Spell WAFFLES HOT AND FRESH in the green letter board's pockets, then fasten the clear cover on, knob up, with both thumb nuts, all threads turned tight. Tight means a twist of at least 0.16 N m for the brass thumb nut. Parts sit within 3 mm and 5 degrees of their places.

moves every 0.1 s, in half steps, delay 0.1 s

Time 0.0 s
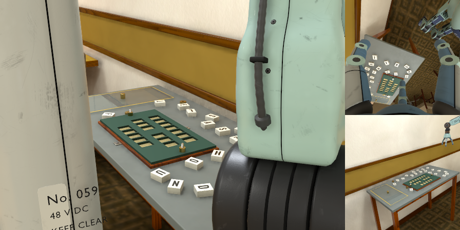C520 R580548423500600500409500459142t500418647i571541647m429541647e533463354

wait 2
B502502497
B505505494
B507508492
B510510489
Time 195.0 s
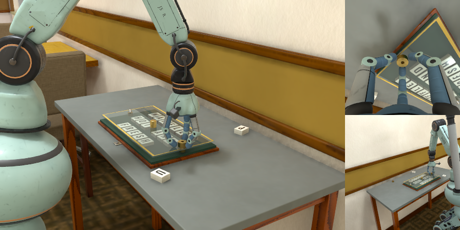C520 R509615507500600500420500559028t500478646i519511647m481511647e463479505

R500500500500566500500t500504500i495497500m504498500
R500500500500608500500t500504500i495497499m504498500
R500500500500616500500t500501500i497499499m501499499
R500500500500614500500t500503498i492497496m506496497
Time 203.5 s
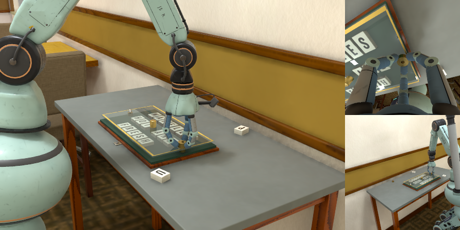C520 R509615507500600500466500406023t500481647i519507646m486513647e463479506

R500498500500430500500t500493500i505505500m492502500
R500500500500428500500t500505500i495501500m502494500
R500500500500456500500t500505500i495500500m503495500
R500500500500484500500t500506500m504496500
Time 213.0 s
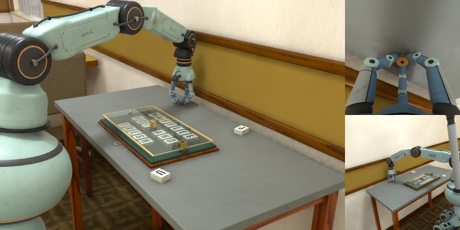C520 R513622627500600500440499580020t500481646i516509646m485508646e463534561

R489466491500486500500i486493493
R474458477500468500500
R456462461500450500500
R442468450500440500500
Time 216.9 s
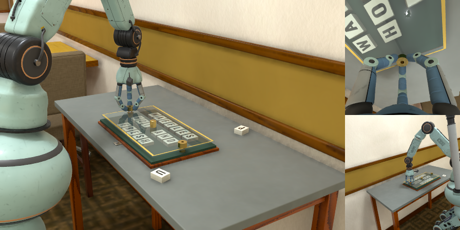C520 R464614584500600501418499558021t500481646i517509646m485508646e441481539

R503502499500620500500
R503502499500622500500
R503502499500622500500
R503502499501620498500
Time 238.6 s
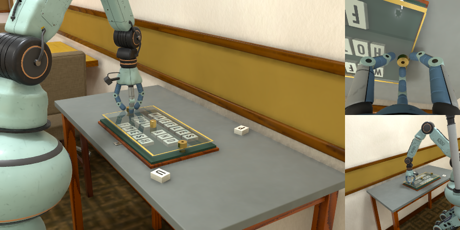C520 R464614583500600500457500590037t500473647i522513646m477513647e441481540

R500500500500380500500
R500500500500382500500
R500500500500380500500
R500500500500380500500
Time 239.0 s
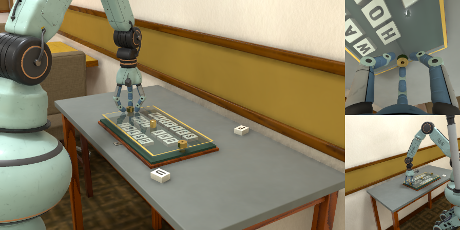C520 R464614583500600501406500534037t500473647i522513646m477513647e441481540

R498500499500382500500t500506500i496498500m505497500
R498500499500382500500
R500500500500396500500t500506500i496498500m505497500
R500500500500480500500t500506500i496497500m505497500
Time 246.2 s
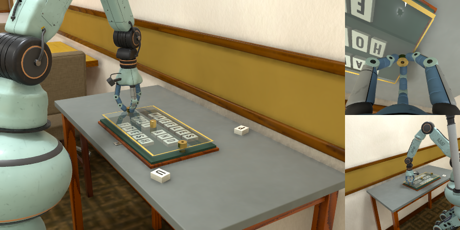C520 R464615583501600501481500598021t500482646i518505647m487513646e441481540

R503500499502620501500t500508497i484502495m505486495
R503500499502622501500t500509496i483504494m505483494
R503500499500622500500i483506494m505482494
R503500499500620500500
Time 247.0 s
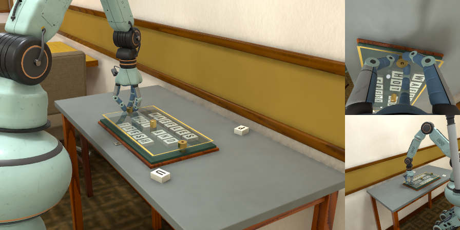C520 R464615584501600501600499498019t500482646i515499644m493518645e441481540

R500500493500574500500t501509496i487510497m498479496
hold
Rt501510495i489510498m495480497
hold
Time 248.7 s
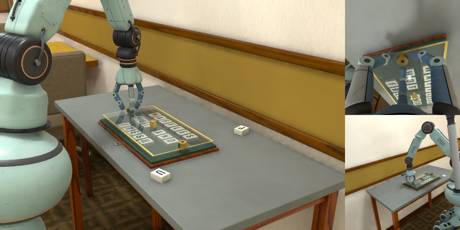C520 R464614583501600501597499475041t500471647i525514646m476515647e441480539

R500504500t500505500i496498500m504497500
hold
Rt500505500i496498500m504497500
Rt500505500i496498500m504497500
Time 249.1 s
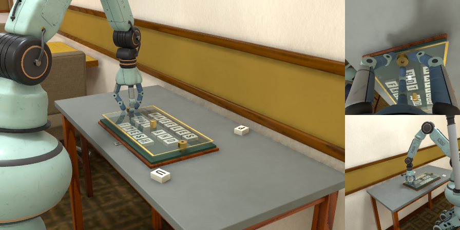C520 R464614583501600501597499474034t500476647i522513646m479512647e441481539

Rt500505500i496498500m504497500
Rt500505500i496498500m504497500
Rt500505500i496498500m505498500
Rt500500499i496498500m505498500
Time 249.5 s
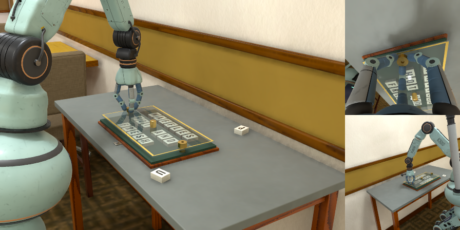C520 R464614583501600501597499475023t500481648i517510647m484509647e441481539

Rt500505498i496497498m505497498
Rt500513494i486491492m515491491
Rt500521490i477487485m523486484
Rt500523488i475486483m525485482
R500500500500502500500t500522488
R502502501500522500500
R502502501500542500500
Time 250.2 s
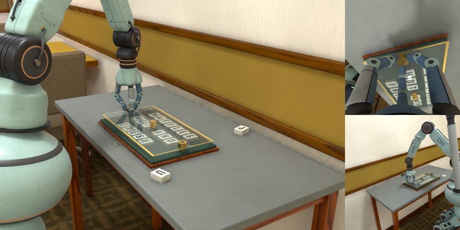C520 R464615583501600501596499472019t500483646i516509646m486509646e441481540

R502502501500554500500
R501502503500558500500
R501502503500558500500i472491484m520481484
R503502502501556498500i470493484m518479485
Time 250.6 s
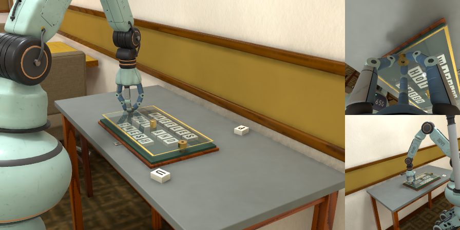C520 R463615583500600500578500438020t500483646i520504646m490513645e441481540

R503502502501552498500i469495483m516476484
R502500501500546500500i470498484m516474484
R502500501500540500500i469500484m515472484
R503500499500536500500
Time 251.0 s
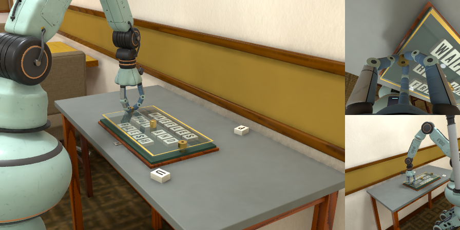C520 R464615583501600501551500414020t500483646i519502645m491514645e441481540

R503500499500528500500t501521488i468502484m514470483
R503500499500522500500
R501500498500514500500t501521488i469505485m513467482
Rt501521488i470507486m513466482
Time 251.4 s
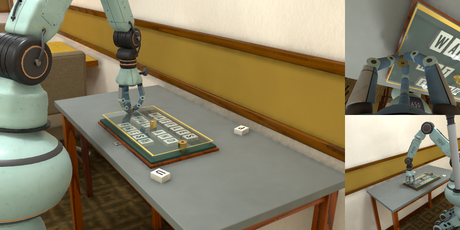C520 R464615583501600501535501406019t500483646i517501644m490515645e441481540

Rt501521488i470508486
Rt501522488i470509487
Rt501517491i477505490m512474486
Rt500506498i493500498m505493497
R497498498t500499500i501500500m499500500
Rt500497500i503502500m497501500
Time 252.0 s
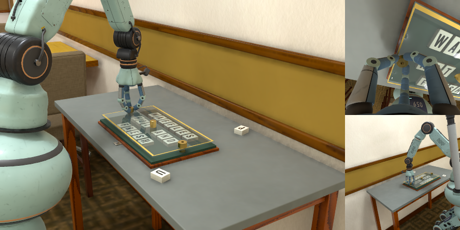C520 R464615583501600501534501406020t500482647i518501645m490517645e441481540

R499494497t500495499i503503499m495501500
R501486498t500483499i514512500m482506500
R500478500t500482500i516518501m480504501
R500462500i511514502m484501501
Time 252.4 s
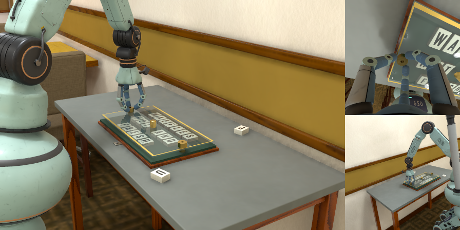C520 R464613583501600501534500406042t500470646i527508645m479520646e440479538

R498448499t500496500i504507501
R498434496
R495426492i499501500
R489426484
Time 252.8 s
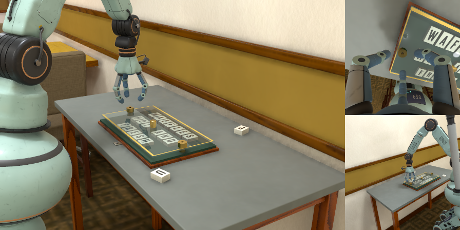C520 R463601582501600501534501406060t500462646i534518646m468520646e435472530

R484434476
R484452476
R487470480
R493486489
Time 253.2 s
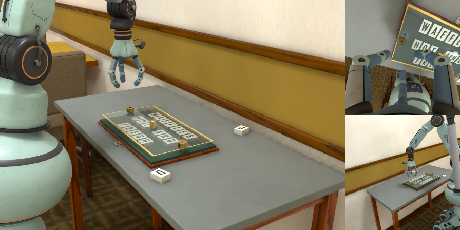C520 R460588578501600501534501406060t500462646i533519646m468520646e429467520

Rm499499500
hold
hold
hold
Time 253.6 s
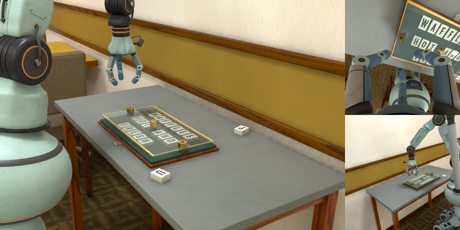C520 R460587577501600501534500406060t500462646i533519646m467519646e429466520

hold
hold
hold
hold
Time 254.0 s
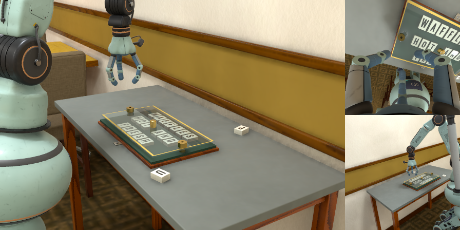C520 R460587577501600501534500406060t500462646i533519646m467519646e429466520

hold
hold
hold
hold
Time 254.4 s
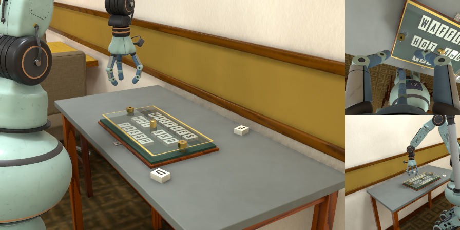C520 R460587577501600501534500406060t500462646i533519646m467519646e429466520

done
